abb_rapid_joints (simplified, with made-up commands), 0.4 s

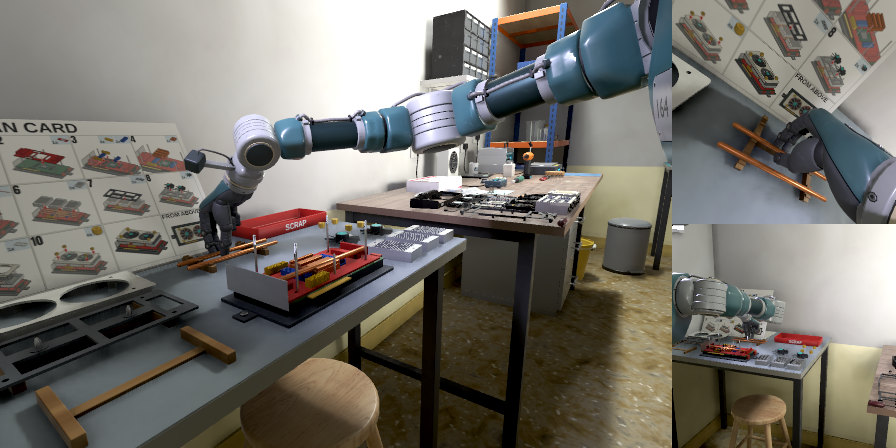R joints 73 25 -81 71 42 -67 64, 713 -78 23, 1 1 -100, 98 -18 1, 5, tips 15 37 126, 24 56 126, 6 57 126, -10 40 66, -21 39 60. Torso joints 592. Base. Camera 202 399 213, 47 -86 -22, -88 -47 -3
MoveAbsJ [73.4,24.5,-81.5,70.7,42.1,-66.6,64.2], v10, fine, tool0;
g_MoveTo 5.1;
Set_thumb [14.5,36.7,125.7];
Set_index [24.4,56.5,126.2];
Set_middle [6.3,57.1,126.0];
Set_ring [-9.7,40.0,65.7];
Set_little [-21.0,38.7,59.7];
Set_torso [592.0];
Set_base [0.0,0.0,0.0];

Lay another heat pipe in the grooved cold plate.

MoveAbsJ [74.1,24.8,-82.4,71.2,42.8,-66.6,64.7], v10, fine, tool0;
g_MoveTo 0.0;
Set_thumb [15.7,50.5,120.4];
Set_index [23.2,52.1,124.1];
Set_middle [6.3,51.3,123.3];
Set_ring [-9.7,40.0,62.7];
Set_little [-20.0,38.7,56.7];
Set_base [-0.1,0.0,0.0];
